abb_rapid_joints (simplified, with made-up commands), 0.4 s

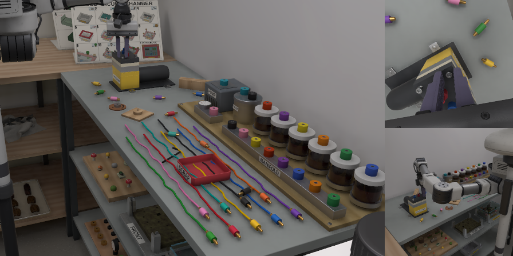R joints -76 94 81 105 84 98 85, 687 193 145, 0 0 -100, -91 42 0, 16. Torso joints 655. Base. Camera -174 -1436 680, 54 73 -41, 82 -58 5
MoveAbsJ [-76.0,94.0,80.8,105.0,83.7,97.8,85.0], v10, fine, tool0;
g_MoveTo 16.3;
Set_torso [655.1];
Set_base [0.0,0.0,0.0];

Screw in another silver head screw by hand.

MoveAbsJ [-76.3,96.5,82.2,104.9,81.6,95.8,36.0], v30, fine, tool0;
